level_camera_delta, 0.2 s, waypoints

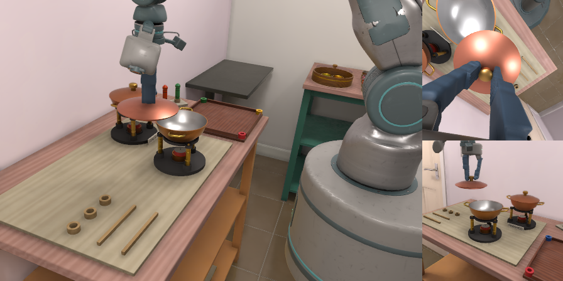R -128 299 785, -1 100 1, 11 1 -99, 25. Camera 550, 4 46 89, 100 -8 0

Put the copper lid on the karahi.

R539483533500500499475
